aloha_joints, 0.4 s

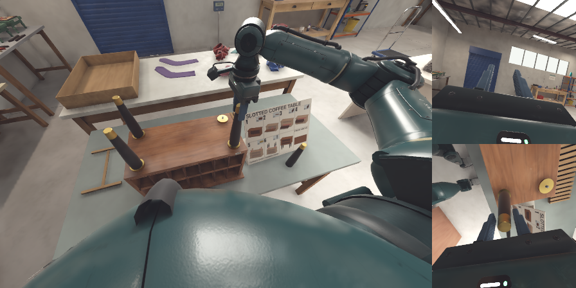R joints 82 47 -73 107 88 -102 -31, 443 -205 429, -1 0 -100, 100 -2 -1, 37. L joints 75 68 -54 128 -9 -50 85, 521 260 782, 89 -9 46, -10 -100 0, 42. Torso joints 487. Base. Head -17 52. Camera 101 -22 747, 59 -18 -79, -29 -96 0
[1.305, 1.186, -0.942, 2.234, -0.162, -0.868, 1.481, 0.38, 1.430, 0.828, -1.279, 1.862, 1.537, -1.781, -0.533, 0.34, 0.487, 0.000, 0.000, 0.000, -0.296, 0.909]

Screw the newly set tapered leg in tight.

[1.305, 1.186, -0.942, 2.234, -0.163, -0.868, 1.481, 0.38, 1.431, 0.828, -1.279, 1.862, 1.537, -1.782, -0.533, 0.00, 0.487, 0.000, 0.000, 0.000, -0.297, 0.908]
